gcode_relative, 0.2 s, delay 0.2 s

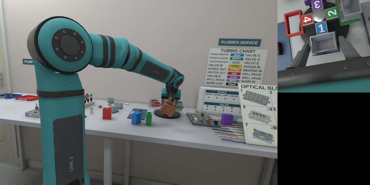R 513 -456 98, 59 -17 -79, -28 -96 -1, 71. Base. Camera -320 -126 312, 97 -15 -17, -14 -99 5

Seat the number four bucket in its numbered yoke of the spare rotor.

G91 G1 X14.7 Y3.7 Z23.9 A0.9 B4.0 C6.3 S70.7
